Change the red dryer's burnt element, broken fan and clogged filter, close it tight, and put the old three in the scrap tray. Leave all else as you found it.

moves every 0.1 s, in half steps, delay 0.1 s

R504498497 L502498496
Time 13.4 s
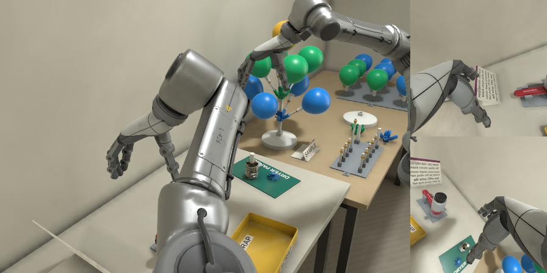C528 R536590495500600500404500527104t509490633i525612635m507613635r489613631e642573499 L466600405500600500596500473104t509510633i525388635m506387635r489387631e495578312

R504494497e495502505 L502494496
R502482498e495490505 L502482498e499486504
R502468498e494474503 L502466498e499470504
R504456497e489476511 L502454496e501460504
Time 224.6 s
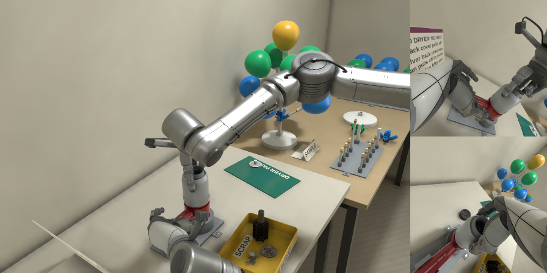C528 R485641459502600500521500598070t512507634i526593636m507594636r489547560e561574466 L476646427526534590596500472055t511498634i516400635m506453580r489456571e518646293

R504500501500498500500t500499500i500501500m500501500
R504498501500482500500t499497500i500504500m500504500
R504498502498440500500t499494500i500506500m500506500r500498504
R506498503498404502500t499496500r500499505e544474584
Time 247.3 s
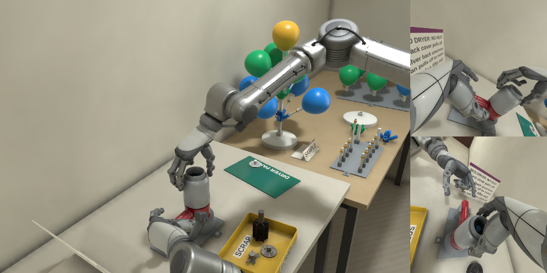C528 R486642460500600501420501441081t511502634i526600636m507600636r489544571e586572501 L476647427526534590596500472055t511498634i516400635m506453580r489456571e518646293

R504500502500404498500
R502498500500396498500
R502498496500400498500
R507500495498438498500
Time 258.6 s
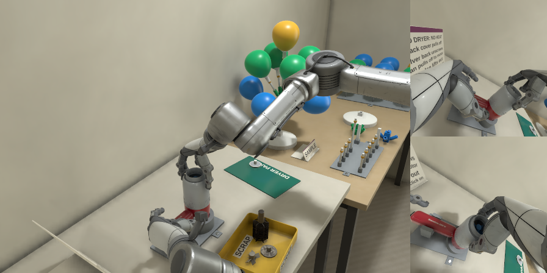C528 R486643459500600499432501574065t512510634i526592635m506591635r489547560e577582493 L476647427527534590596500472055t511498634i516400635m506453580r489456571e518646293

R500498498502536500500t502542490
R500498498502536500500t502542490
R500498498502536500500t502542490
R500498498502538500500t502542490e474500466
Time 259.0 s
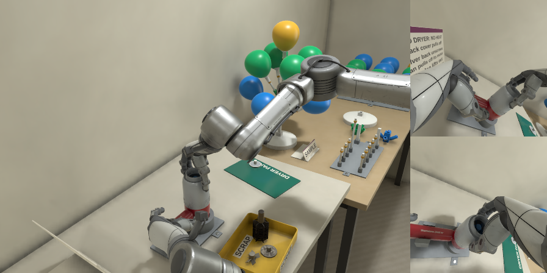C528 R486643459500600499451501587065t512510634i526592635m507591635r489547560e574583488 L476647427526534590596500472055t511498634i516400635m506453580r489456571e518646293

R500498498502538502500t502542490
R500498498502538500500t502542490
R500500500502536500500t502542490
R502498500500498500500t502542490
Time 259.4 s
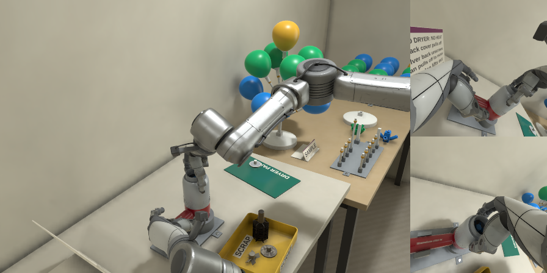C528 R486643459500600500476500597065t512510634i528591635m509592635r489547560e568583481 L476646427526534590596500472055t511498634i516400635m506453580r489456571e518646293

Rt502543490
Rt503543490m499479495
Rt503542490
Rt503542490
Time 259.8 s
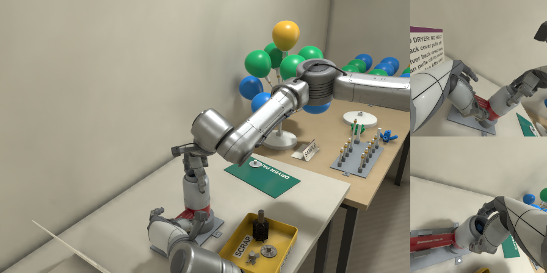C528 R486643459500600500469500595065t512510634i526592635m507592635r489547560e570583483 L476647427526534590596500472055t511498634i516400635m506453580r489456571e518646293

Rt502537493i498483499m500482497
Rt500516499i499493500m500492499
Rt500499500i499500500m499500500
Ri500501500m499500500
Rm500501500
R504498501t500501500i500501500
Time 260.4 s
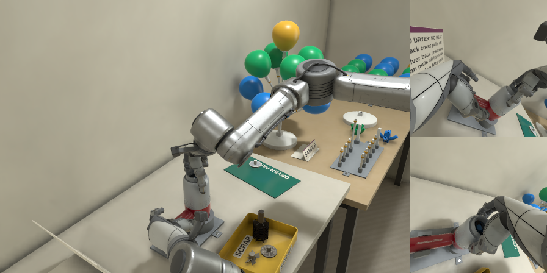C528 R486643459500600500470500595070t512507634i527594636m507594636r489547560e570583483 L476647427527534590596500472055t511498634i516400635m506453580r489456571e518646293

Rt500499500i500502500m501502500
Rt499495500i500506500m500506500r500499502
Rt499491500i499509500m500509500r500498506
Rt499494500i499506500m500507500r500497507
Rt500499500i499502500m500502500r500498507
R504488501i500498500m500498500r500499505
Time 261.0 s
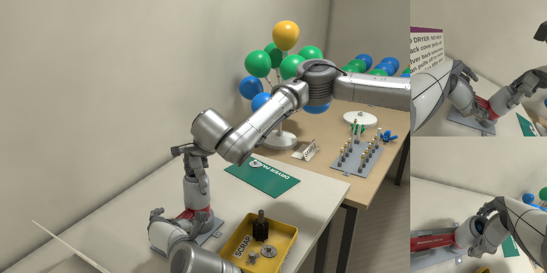C528 R486643459500600500470501595086t510500634i526602636m507602636r489545566e570583483 L476647427527534590596500472055t511498634i516400635m506453580r489456571e518646293

R504476501
R502464500t500501500i500498500m500498500r500500502
R502456500
R504458501e500474498
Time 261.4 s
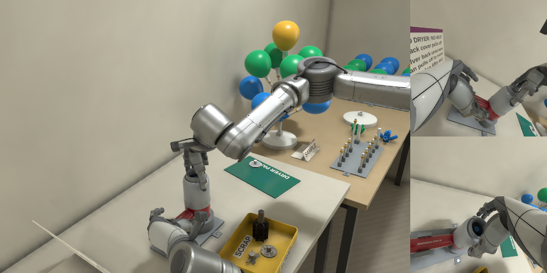C528 R486638459500600499470501595082t511502634i526600636m507600636r489544571e570580483 L476647427527534590596500472055t511498634i516400635m506453580r489456571e518646293

R504468501
R504482501
R502492500
hold
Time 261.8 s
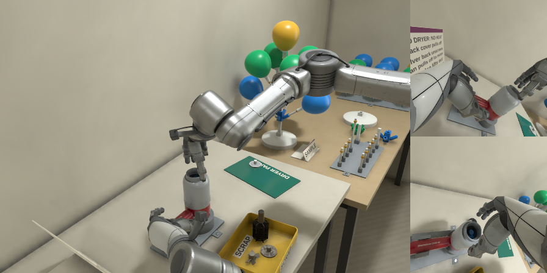C528 R486632459500600500470501595082t511502634i526600636m507600636r489544571e570577483 L476647427527534590596500472055t511498634i516400635m506453580r489456571e518646293

hold
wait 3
R506498503
hold
hold
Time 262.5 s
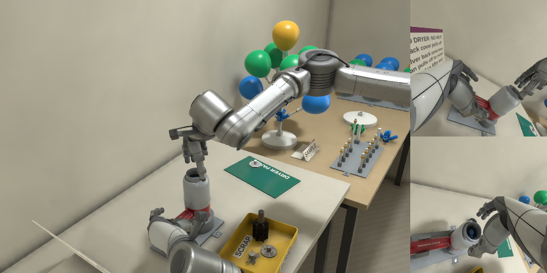C528 R486632459500600500470501595082t511502634i526600636m507600636r489544571e570577483 L476647427527534590596500472055t511498634i516400635m506453580r489456571e518646293

hold
R506480503500494500500t500502500i500498500m500497500
R511462511500488500500t501506500i500495500m500494500
R527468538500480502500t501509500i500492500m500491500
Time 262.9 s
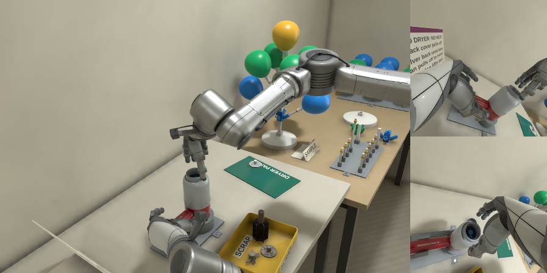C528 R487631459501600500469501595081t511502634i526599636m507599636r489544571e571576484 L476647427527534590596500472055t511498634i516400635m506453580r489456571e518646293

R544490564500474502500t502511500i500490500m500490500
R556516582500472500500t502511500i500489500m500489500e572504582
R558534586500474500500t502510500i500489500m500489500e579510579
R556542584498476500500t502510501i500489500m500489500
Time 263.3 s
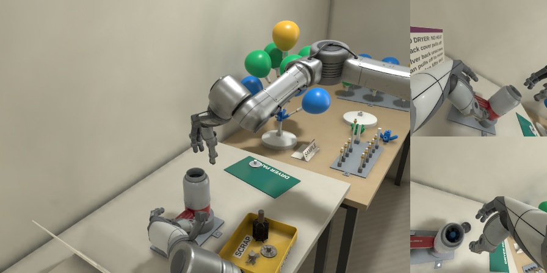C528 R496630474500600500450500587054t513516634i526586636m507585636r489544571e587575502 L476647427527534590596500472055t511498634i516400635m506453580r489456571e517646293

R556540582498478500500t501509501i500489500m500489500
R558542584500478500500t501509500i500489500m500489500
R558542584500478500500t502510500i500494500m500494500
R558542584500478500500t501505500i500494500m500495500e587518545
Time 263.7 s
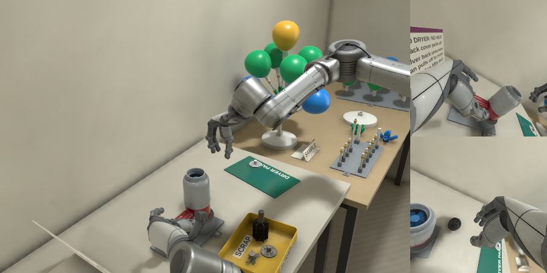C528 R507639491500600500436500577029t515527635i526572636m507572636r489544571e606581516 L476647427527534590596500472055t511498634i516400635m506453580r489456571e517646293

R558542584500476500500t501504500e588510539
R558542584500476500500t501508498i499493499m500494498r500500499
R558544584500478500500t500502500i500499500m500499500r500499500
R556544584500478502500i500501500m500501500r500500501
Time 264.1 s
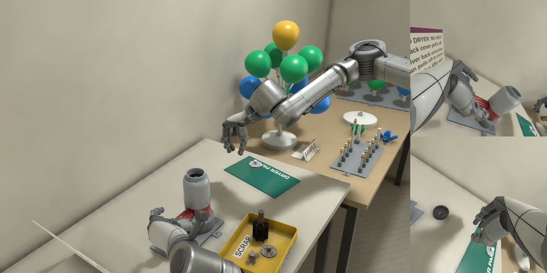C528 R518647507500600500425500566018t516533634i526567636m507568635r489544571e621582522 L476646427527534590596500472055t511498634i516400635m506453580r489456571e518645293

R556542584500478502500r500500501
R556540584500478500500t500499500
R554542582500478500500e558502507
R549548573500476502500e543504508
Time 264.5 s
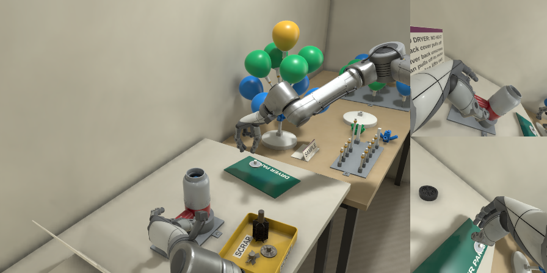C528 R531658528500600500414500550019t516533635i526568636m507568635r489543572e641585526 L476647427527534590596500472055t511498634i516400635m506453580r489456571e518646293

R542552562500478502500
R527548538500484500500
R512542516500490500500
R504524501
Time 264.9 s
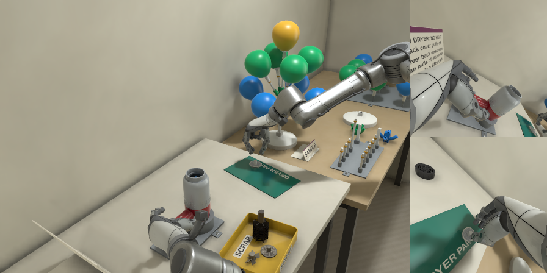C528 R538669539500600500407500537019t516533634i526568636m507568635r489543572e646588526 L476646428526534590596500472055t511498634i516400635m506453580r489456571e518646293

hold
hold
hold
hold
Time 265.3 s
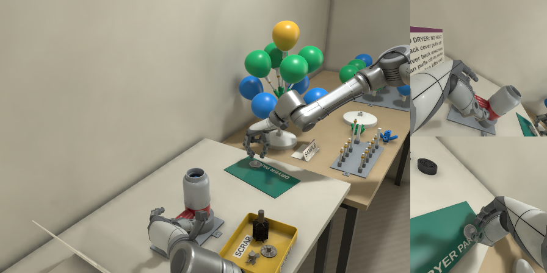C528 R538671539500600500407500536019t516533634i526568636m507568635r489543572e646589526 L476647428527534590596500472055t511498634i516400635m506453580r489456571e518646293

hold
hold
hold
R500498498
R498498498
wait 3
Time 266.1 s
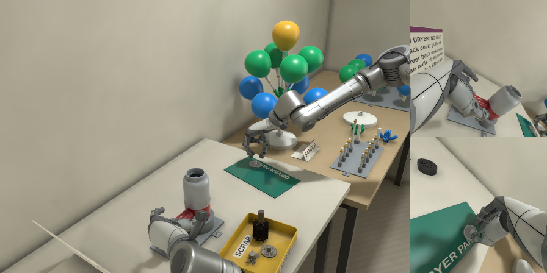C528 R538671539500600500407500536019t516533634i526568636m507568635r489543572e645589526 L476647428526534590596500472055t511498634i516400635m506453580r489456571e518646293

R498510498
R494524497
R496530498
R500526500
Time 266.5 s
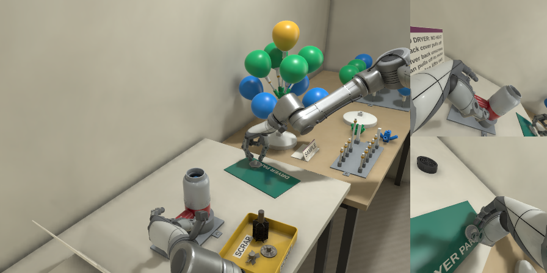C528 R537676539500600500407500536019t516533634i526568636m507568635r489543572e644592526 L476647427526534590596500472055t511498634i516400635m506453580r489456571e518646293

R502514500
R502504498
hold
hold
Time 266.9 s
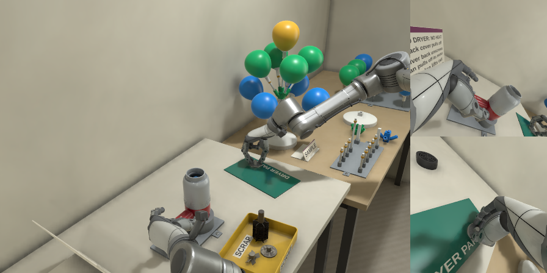C528 R537678539500600500407500536019t516533634i526568636m507568635r489543572e644593526 L476647427526534590596500472055t511498634i516400635m506453580r489456571e518646293

Rt500502500i500497500m500498500
Rt501505500i500494500m500495500
Rt501505500i500494500m500495500
Rt501505500i500494500m500495500
Rt501504500i500494500m500495500
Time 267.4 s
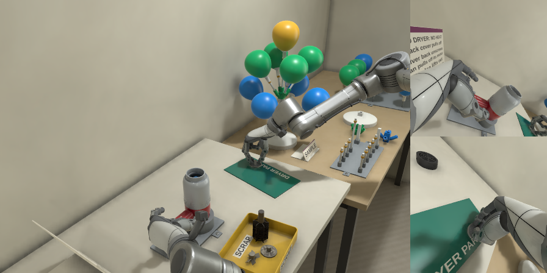C528 R537678539500600500407500536010t516537634i526563636m507564635r489543572e644594526 L476647427526534590596500472055t511498634i516400635m506453580r489456571e518646293

Rt501504500i500494500m500495500
Rt500502499i500498499m500499499
Rt500506498i499498498m500497498r500500498
Rt501511496i499497498m499495497r500500497
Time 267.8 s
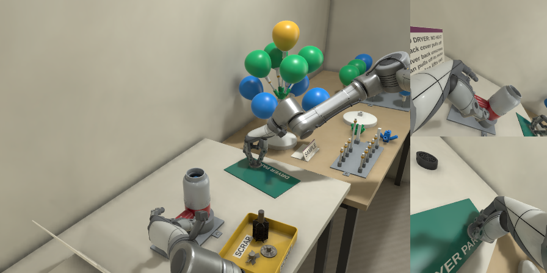C528 R537678539500600500407500536004t517539635i526558636m507562636r489543572e644593526 L476647427526534590596500472055t511498634i516400635m506453580r489456571e518646293

Rt501508497i499498499m499496498r500500497
R502494498t500507498i499497499r500500497
R500480498t500506498m500495498r500500497
R499460494500496500500t500506498r500500497
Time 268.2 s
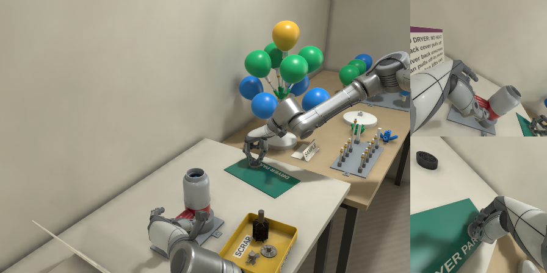C528 R537677539500600500407500536003t517541634i525558635m506561635r489543568e644593526 L476647428526534590596500472055t511498634i516400635m506453580r489456571e518646293

R489442478500490500500t500506498r500500497
R475432458500484500500t500507498r500501497e480452501
R463436439500480500500t500507498m500496498r500501497e466458496
R455444426500480500500t500507498e458470495
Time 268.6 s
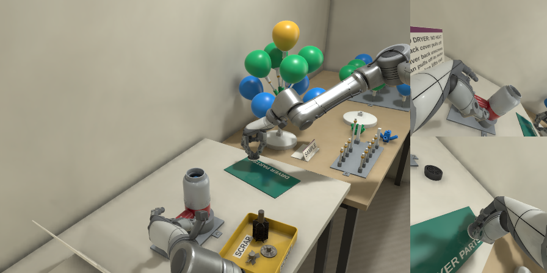C528 R533665533500600500404500528003t517540634i525558635m507561635r489544564e641584526 L476647428526534590596500472055t511498634i516400635m506453580r489456571e518646293

R452450421500482500500t500507498r500501498e454476494
R452452419500482500500t500507498e449476491 Le498500504
R452450419500480500500t499507498r500501499
R454452419500480498500t499507498r500501499
